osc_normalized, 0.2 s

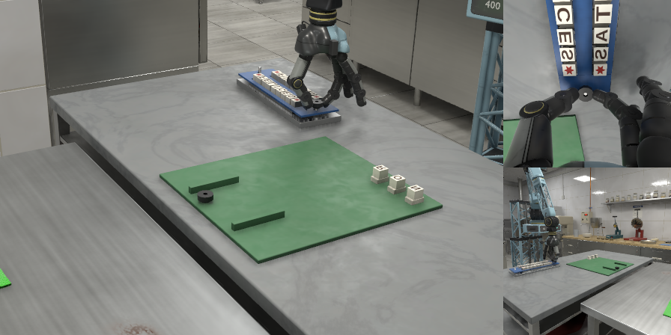R 461 -309 58, 1 1 -100, -90 44 0, 22, tips 0 -26 175, 30 95 176, 0 19 177, -30 95 176. Camera 1883 733 702, -68 -60 -42, -66 75 2

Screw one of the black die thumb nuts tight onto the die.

[0.004, -0.003, 0.015, 0.000, 0.000, 0.000, 0.91, 0.000, 0.000, 0.000, 0.000, 0.000, 0.000, 0.000, 0.000, 0.000, 0.000, 0.000, 0.000]
